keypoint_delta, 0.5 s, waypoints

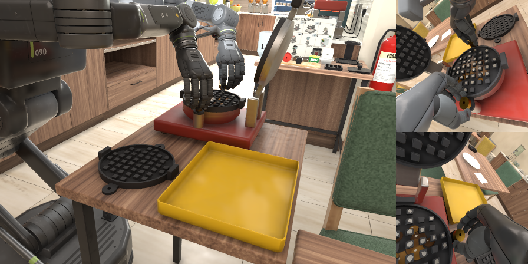R 15 252 734, 1 100 1, 44 0 -90, 23, tips 15 27 125, 21 66 126, 4 65 125, -12 66 122, -28 68 109. L 95 251 927, 0 100 1, -16 -1 99, 25, tips 15 -26 124, 21 -67 125, 4 -66 125, -12 -66 122, -28 -68 109. Base. Camera 1116, 2 42 91, 100 -5 0

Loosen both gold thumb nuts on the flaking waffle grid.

R500500500511499484487499516t503524492i499488496m500495498r500495500l501495500 L500500501507501476493500518t502481495i500510497m500506499r500504500l501504500 B500500500
